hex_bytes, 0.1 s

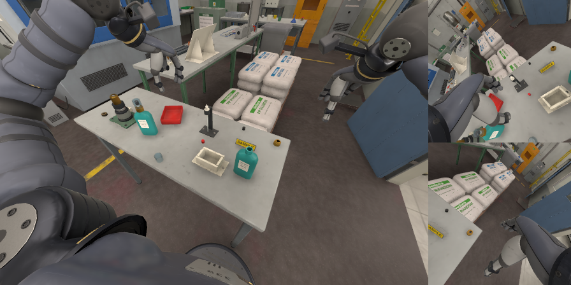R 328 242 363, 0 100 0, 40 0 92, 96, tips 15 -12 123, 21 106 124, 4 106 125, -13 107 122, -28 104 102. L -136 204 430, 0 100 0, -52 0 -85, 56, tips 15 -11 124, 23 -81 126, 6 -83 125, -10 -40 66, -21 -39 60. Camera 1397, 0 74 67, 100 0 0

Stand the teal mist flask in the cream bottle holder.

80080080080080080000080080080080080080080080080080080080080080080090E7DF86C7FC7FA88C88080D73E7F480187A7FF7F387D7F48008017E97FE8007F4
